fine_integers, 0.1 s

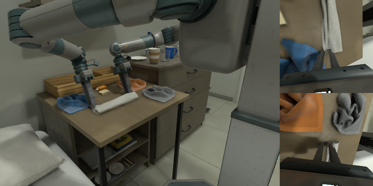R 550 -49 786, -38 0 -93, -93 5 38, 22. L 563 187 784, -37 0 -93, -93 5 37, 22. Base. Camera -176 597 1160, 65 -67 -37, -72 -70 -1
54969,-4924,78565,19570,-20516,-3789,2188,56331,18693,78351,19575,-20553,-3745,2195,0,0,0

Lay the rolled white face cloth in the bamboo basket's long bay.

55319,-4959,80099,19889,-20743,-3443,2188,56534,18741,79822,19936,-20732,-3390,2195,-5,-17,-1
